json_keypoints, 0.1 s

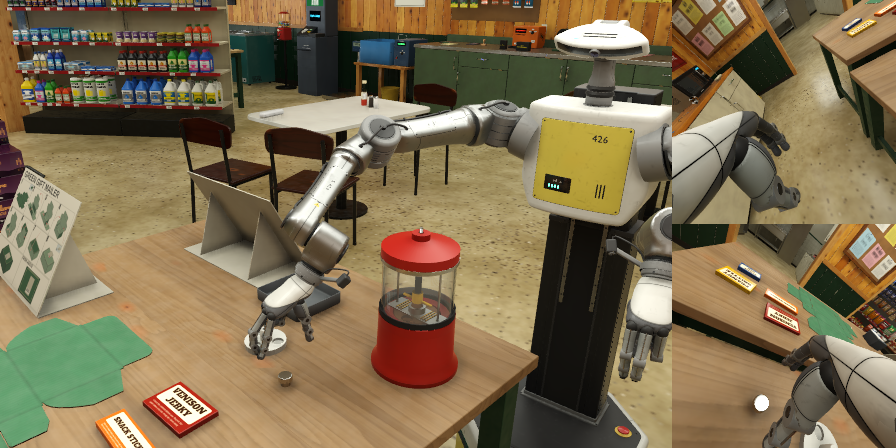R 836 -336 102, 0 -1 -100, 91 -42 0, 100, tips 9 -7 134, 25 108 136, 7 109 136, -11 44 71. L 600 273 204, 0 0 -100, -98 -17 0, 56, tips 13 -15 134, 26 -87 135, 7 -87 135, -11 -43 72. Base. Camera 1569 411 794, -72 -59 -37, -64 77 0
{"right": {"points": [836.1, -335.6, 222.5, 781.6, -311.3, 102.4, 890.3, -361.3, 102.6], "thumb": [9.1, -7.3, 133.7], "index": [25.2, 108.1, 136.2], "middle": [6.6, 108.8, 135.6], "ring": [-10.6, 43.6, 71.5]}, "left": {"points": [599.9, 272.2, 324.0, 562.5, 266.0, 204.0, 637.2, 279.2, 204.1], "thumb": [12.7, -14.8, 133.9], "index": [25.5, -86.6, 135.5], "middle": [7.3, -87.0, 135.3], "ring": [-10.6, -43.5, 71.9]}, "base": [0.0, 0.0, 0.000]}

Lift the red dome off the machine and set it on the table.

{"right": {"points": [821.7, -326.0, 253.9, 773.7, -306.1, 133.9, 869.1, -347.3, 133.9], "thumb": [11.1, 2.7, 134.1], "index": [25.7, 101.5, 135.7], "middle": [6.6, 98.3, 135.6], "ring": [-10.6, 43.3, 70.8]}, "left": {"points": [599.6, 272.3, 324.2, 562.3, 266.1, 204.2, 637.1, 279.3, 204.2], "thumb": [12.8, -14.6, 133.9], "index": [25.5, -86.4, 135.5], "middle": [7.3, -87.1, 135.4], "ring": [-10.6, -44.2, 71.5]}}
